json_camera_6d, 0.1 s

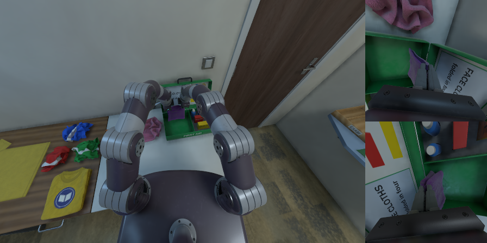R 3 -116 907, -11 26 96, 19 95 -24, 8. L -107 -96 889, -3 24 97, -19 -96 23, 7. Base. Head 0 54. Camera 834, 0 -58 -81
{"right": {"position": [0.003, -0.116, 0.907], "rotation": [0.976, -0.153, 0.157, 0.188, 0.953, -0.239], "gripper": 0.008}, "left": {"position": [-0.107, -0.096, 0.889], "rotation": [-0.982, 0.176, -0.072, -0.188, -0.956, 0.227], "gripper": 0.007}, "base": [0.000, 0.000, 0.000], "head": [0.001, 0.950]}

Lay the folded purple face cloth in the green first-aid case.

{"right": {"position": [0.003, -0.113, 0.920], "rotation": [0.975, -0.155, 0.156, 0.189, 0.954, -0.232], "gripper": 0.006}, "left": {"position": [-0.107, -0.094, 0.902], "rotation": [-0.982, 0.177, -0.072, -0.189, -0.957, 0.218], "gripper": 0.005}, "base": [0.000, 0.000, 0.000], "head": [-0.001, 0.949]}
